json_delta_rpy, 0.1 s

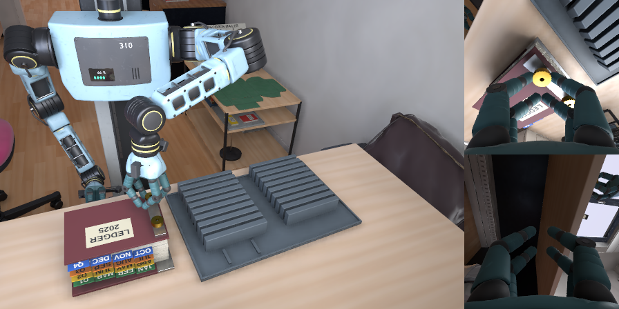R 267 -111 622, 98 15 13, -15 12 98, 16, tips 19 -16 131, 19 17 131, -19 16 131, -19 -16 131. L 496 53 858, 11 -8 -99, 57 82 0, 20, tips 18 18 131, 19 -18 131, -19 -8 128, -19 8 128. Base. Camera 1111 73 1438, -77 23 -59, 25 97 6

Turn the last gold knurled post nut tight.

{"right": {"grip": 0.15}, "left": {"position": {"x": -3.1, "y": -2.0, "z": -0.1}, "rotation": {"roll": 0.0, "pitch": 0.0, "yaw": -11.3}, "grip": 0.04}}
